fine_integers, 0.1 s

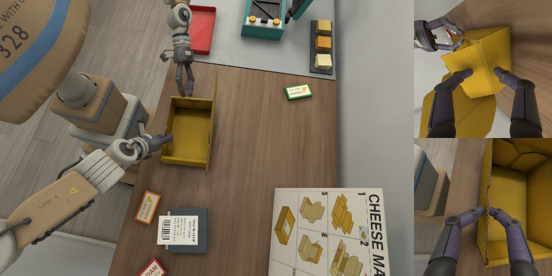R 369 -88 53, 12 56 -82, 96 15 25, 0, tips 0 -4 144, 0 9 145. L 405 73 93, 27 -80 -54, 16 59 -79, 39, tips 0 28 146, 0 -27 146. Base. Camera 584 -284 724, -10 32 -94, 97 25 -2
36861,-8824,5326,-17167,-21679,-7895,0,0,-403,14379,0,943,14538,40495,7321,9260,244,25099,-12959,3899,0,2850,14625,0,-2710,14570,0,0,0

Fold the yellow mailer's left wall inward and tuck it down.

36727,-8910,4647,-17198,-21691,-7742,0,0,791,13793,0,-1219,13428,40900,6364,8536,384,25316,-10858,4111,0,2750,14625,0,-2910,14670,4,-4,-3
